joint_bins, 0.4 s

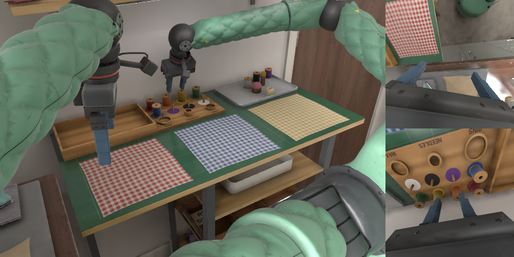R joints 110 17 -102 92 -91 78 -103, 832 107 98, 36 0 -93, 1 100 1, 42. L joints 36 121 -6 135 126 -95 105, 378 468 253, 3 8 -100, -94 34 0, 110. Torso joints 513. Base. Camera -142 565 574, 75 -40 -52, -49 -87 -4

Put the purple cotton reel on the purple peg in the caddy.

129 157 125 145 121 127 117 98 129 128 127 128 128 128 128 255 128 128 128 128
